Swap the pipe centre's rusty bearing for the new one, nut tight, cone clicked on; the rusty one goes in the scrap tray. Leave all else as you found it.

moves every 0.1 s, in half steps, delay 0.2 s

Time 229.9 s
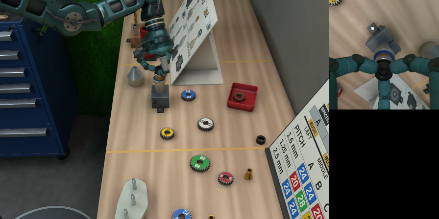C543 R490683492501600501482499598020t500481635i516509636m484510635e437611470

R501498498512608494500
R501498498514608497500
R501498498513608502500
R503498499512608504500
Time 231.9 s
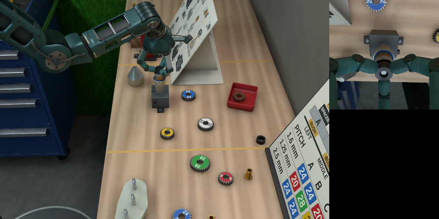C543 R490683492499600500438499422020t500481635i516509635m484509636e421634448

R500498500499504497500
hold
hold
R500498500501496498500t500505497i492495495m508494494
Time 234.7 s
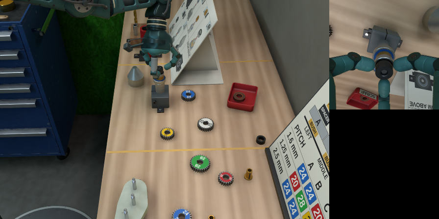C543 R490683492502600502501498600032t500476637i521512637m479512637e437611469

R498500499500394500500
R498500499500394500500
R500498500501402498500
R501498498499440497500
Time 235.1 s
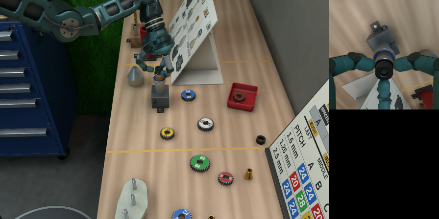C543 R490683492499600501430499571032t500476637i521512637m479512637e425625462

R501500498498478499500
R500502500500496500500
hold
hold
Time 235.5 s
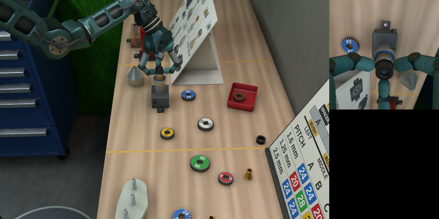C543 R490683492500600500408500540032t500476637i521512637m479512637e422629459

hold
hold
hold
hold
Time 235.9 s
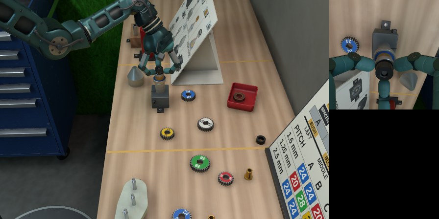C543 R490683492500600500409500540032t500476637i521512637m479512637e422629458

R499502502
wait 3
Rt500505500i496497500m505497500
R500500500500502500500
R500500500500506500500t500505500
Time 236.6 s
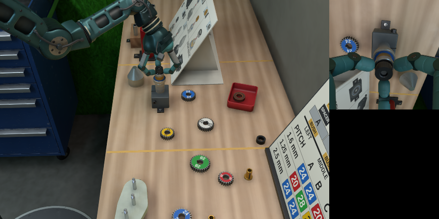C543 R490683492500600500409500540032t500476637i521512637m479512637e422629458

R500498500500514500500t500504500i495497500m505497500
R500500500500548500500t500499500m500500499
R500500500500584500500t500501498i497498498m503498497
R500500500500602500500t500504496i494496495m508495494
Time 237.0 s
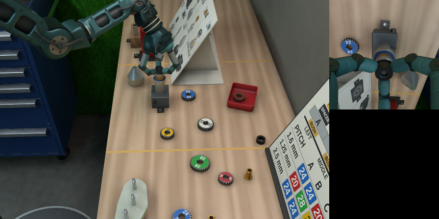C543 R490683492500600500413500549022t500481637i517510637m483510638e424627460

R502500501500606500500t500509494i490494492m512493492
R503498499503606499500i490494492m513492491
R501498498505606496500m512493492
R501496498507606493500
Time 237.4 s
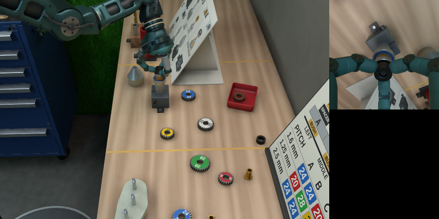C543 R490684492500600501469499595020t500481636i515509636m484509636e434614468

R501496498510606492500
R501496498512606496500
R501496498514606497500
R501498498512606501500
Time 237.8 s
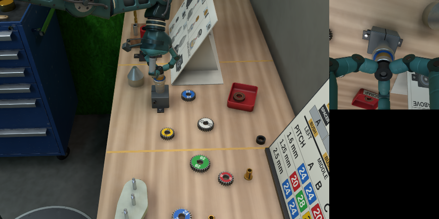C543 R490684492507600504545493589020t500481635i515509636m484509636e444602469

R499498497511604505500
R501498498509606508500
R501498498505606511500
R499498497502606511500
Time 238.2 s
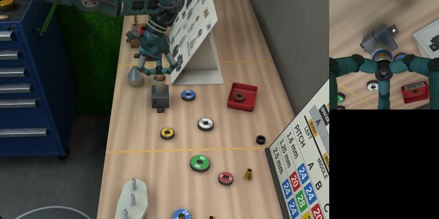C543 R490684492509599505595490530020t500481635i515509636m484509637e448601463

R499498497502606511500
R499498497500606510500
R498498499500606507500
R498498499501606503500
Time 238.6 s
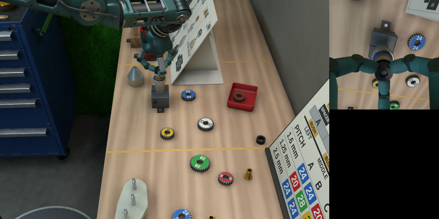C543 R490684492502600500589498454020t500481636i515509636m484509636e446610456

R498498499501608498500
R498498499501608498500
R498498499502606497500
R498498499501606496500i490493492m511492491
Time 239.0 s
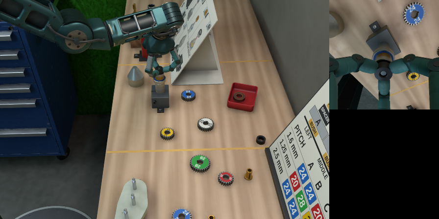C543 R490684492499600499530499405020t500481636i515509636m484509636e434625449

R498498499499608497500t500507496m511492491
R498498499499608497500m511492491
R498498499501600496500m511492492
R500496500501562496500m511492492
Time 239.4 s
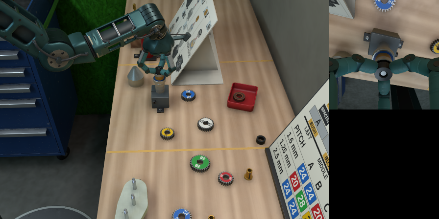C543 R490684492498600499453499412020t500481636i515509636m484509636e423633448

Rm511492492
R500496500499504497500i490493492m511492491
Ri490493492m511492491
Ri490493492m511492491
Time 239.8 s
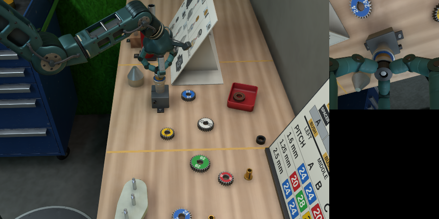C543 R490684492499600500424499435020t500481636i515509636m484509636e420634448

Ri490493492m511492491
Ri490493492m511492491
Ri490493492m511491491
R500494500i490493492m511491491
Ri490493492m511491491
Ri490493492m511491491
Ri490493492m511491491
Ri490493492m511491491
R500494500500498500500t500504498i495496496m506495496
R500494500500494500500t500500499i499500500m501500500
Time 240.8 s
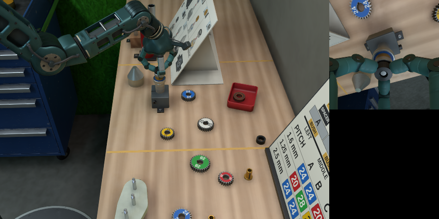C543 R490684492499600500424500435020t500481636i515509636m484509636e419634448

R500494500500470500500t500499500i501500500m499500500
R500496500500430500500t500498500i501501500m499501500
R500500500500402500500t500498500i501501499m498501499
R501502498502392501500t500497500i502501499m498501499
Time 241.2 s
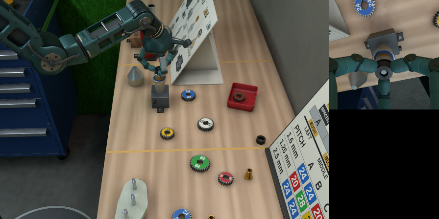C543 R490683492500600499443499418024t500479636i517510637m483510637e422633448

R501502498502392501500t500496499i503502499m497502499
R502500501500392500500t500497500m497502500
R500500500500392500500t500499500
R500498500503392499500
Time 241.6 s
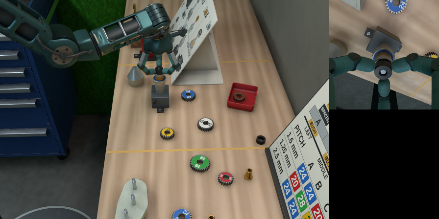C543 R490683491500600499519499402030t500475636i520511636m480512636e433626449

R500498500502392497500
R502500501502394494500i501501501
R499500502501394491500
R499498502501392488500
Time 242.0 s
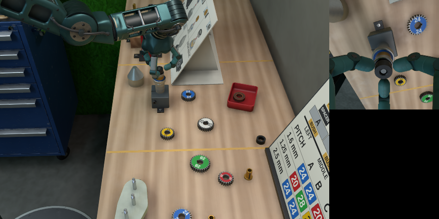C543 R490683491502600501584499445032t500476636i521512636m479512637e445611455

R497500501499392487500
R497500501496392488500
R499500502495394489500
R499498502491394492500
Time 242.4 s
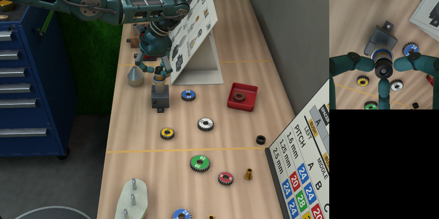C543 R490683492509599505597490522032t500476636i521512637m479512637e448602463

R500498500488392496500
R500500500487392501500
R501500503488392504500
R499502502487394505500
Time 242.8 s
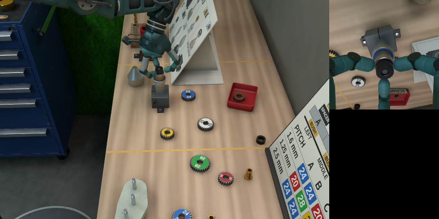C543 R491683492507600505551492586032t500476636i521512637m479512637e444603469

R498500499489394505500
R498500499494392505500
R498500499495392504500
R498500499497392501500
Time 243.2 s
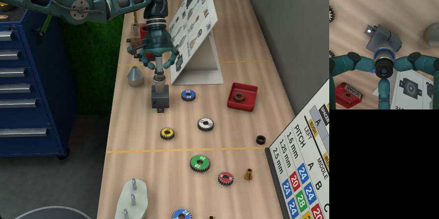C543 R490683492500600501474499597032t500476636i521512637m479512637e434614468

R498502499500392500500
R498500499500392500500
R499498497501418498500
R499500497501460498500
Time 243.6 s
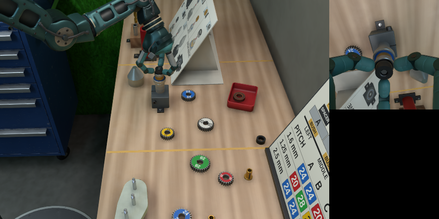C543 R490683492499600500412499548032t500476636i521512637m479512637e423628460

hold
R502500501
hold
hold
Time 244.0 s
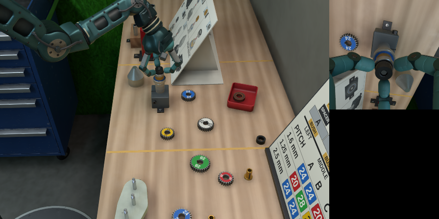C543 R490683492500600500405500532032t500476636i521512637m479512637e421630457

hold
R498502499
hold
hold
hold
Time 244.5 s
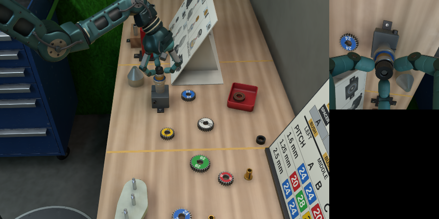C543 R490683491500600500405500532032t500476636i521512637m479512637e421630457

Rt500505500i495497500m504497500
R500500500
hold
Rt500503500i495497500m505497500
R500500500500504500500t500498500i495497500m500500499
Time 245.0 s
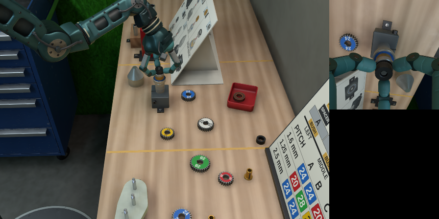C543 R490683492500600500405500532024t500480636i518510637m482511637e421630457

R500500500500514500500t500502498i495497496m506497496
R500502500500550500500t500512492i484491486m517490486
R501502503500586500500t500517488i479488480m523487481
R502500501498604499500t500517489i479488481m523487481
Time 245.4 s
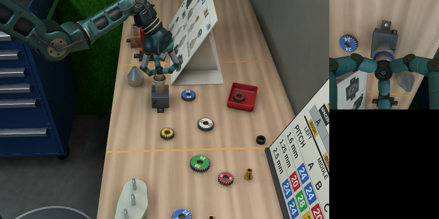C543 R490683491500600500409499541022t500480636i515509637m483510636e423628459

R502500501500608500500t500518487i477486478m525485477
R502498501501610498500t500520485i474485474m527484474
R503498499504610498500t500521484i473485473m528483472
R503498499508610496500
